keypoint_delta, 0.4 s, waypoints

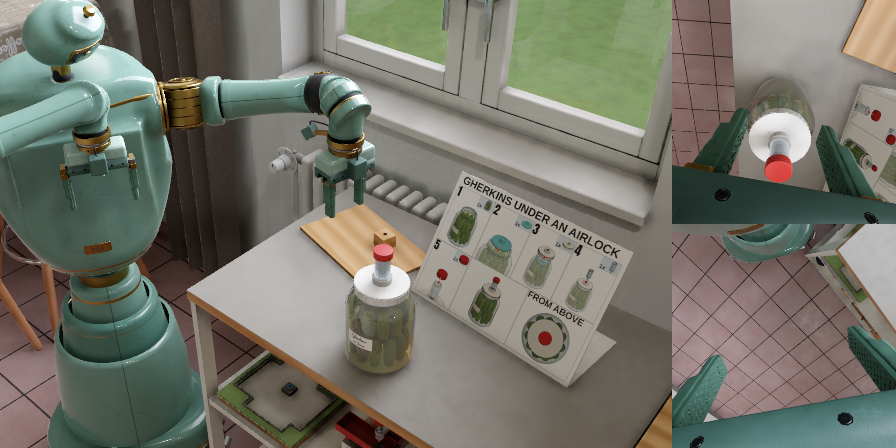R -456 854 1313, 0 100 0, 94 0 34, 110. L 20 845 1279, 0 100 0, 76 0 64, 62. Base. Camera 1177, 0 57 82, 100 0 0

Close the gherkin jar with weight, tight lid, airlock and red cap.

done
